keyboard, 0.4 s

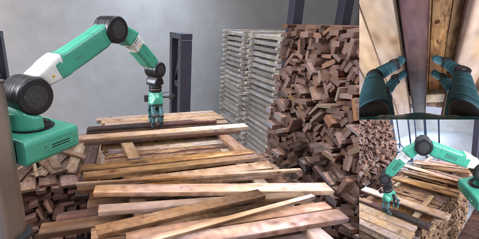R -108 467 1409, 0 100 0, 25 0 -97, 55, tips 18 -36 146, 18 36 146, -18 35 146, -18 -36 146. Camera 542, 0 31 95, 100 -2 0

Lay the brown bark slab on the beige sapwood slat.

> d2 f5 s9
